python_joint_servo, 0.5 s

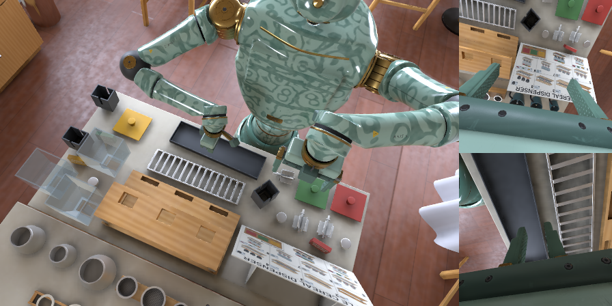R joints 71 47 -93 133 96 -105 -150, 314 -169 124, -1 -1 -100, 100 -1 -1, 28. L joints 138 25 -107 90 162 -112 96, 462 112 468, 0 0 -100, 0 100 0, 110. Torso joints 328. Base. Camera 792 16 1153, -42 -10 -90, -38 92 7
right.servo_j([1.246, 0.829, -1.615, 2.321, 1.676, -1.831, -2.610])
right.gripper.move(0.028)
left.servo_j([2.402, 0.438, -1.875, 1.573, 2.830, -1.952, 1.684])
left.gripper.move(0.110)
torso.move(0.328)
base.move(0.000, 0.000, 0.000)

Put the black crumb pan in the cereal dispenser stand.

right.servo_j([1.151, 0.820, -1.629, 2.257, 1.540, -1.766, -2.674])
